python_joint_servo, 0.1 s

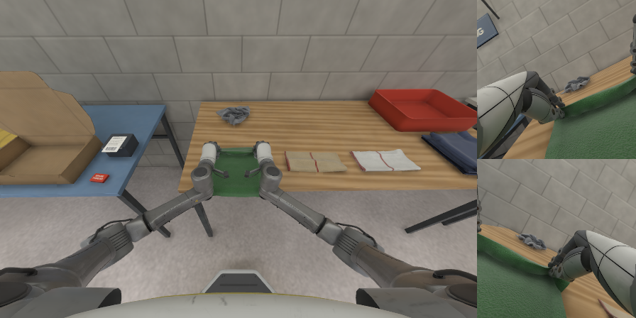R joints 21 22 -47 91 -47 -46 90, 698 -86 44, 68 14 -72, 73 -7 68, 0, tips 17 41 136, 26 55 136, 6 56 136, -11 52 131. L joints 23 28 -51 93 -45 -49 95, 694 106 44, 68 -12 -72, -73 -7 -68, 1, tips 17 -40 136, 26 -57 136, 6 -57 137, -12 -51 131. Torso joints 727. Base. Head 0 49. Camera 133 0 623, 66 0 -75, 0 -100 0
right.servo_j([0.374, 0.390, -0.816, 1.589, -0.818, -0.795, 1.578])
right.gripper.move(0.000)
right.move_thumb(0.017, 0.041, 0.136)
right.move_index(0.026, 0.055, 0.136)
right.move_middle(0.006, 0.056, 0.136)
right.move_ring(-0.011, 0.052, 0.131)
left.servo_j([0.403, 0.481, -0.888, 1.625, -0.793, -0.854, 1.654])
left.gripper.move(0.001)
left.move_thumb(0.017, -0.040, 0.136)
left.move_index(0.026, -0.057, 0.136)
left.move_middle(0.006, -0.057, 0.137)
left.move_ring(-0.012, -0.051, 0.131)
torso.move(0.727)
base.move(0.000, 0.000, 0.000)
head.move(0.001, 0.848)

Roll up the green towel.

right.servo_j([0.387, 0.390, -0.809, 1.579, -0.818, -0.788, 1.579])
right.move_thumb(0.023, 0.082, 0.116)
right.move_index(0.019, 0.032, 0.126)
right.move_middle(0.006, 0.045, 0.130)
left.servo_j([0.420, 0.483, -0.884, 1.616, -0.786, -0.849, 1.655])
left.gripper.move(0.000)
left.move_thumb(0.022, -0.081, 0.116)
left.move_index(0.019, -0.033, 0.126)
left.move_middle(0.005, -0.043, 0.129)
left.move_ring(-0.012, -0.052, 0.131)
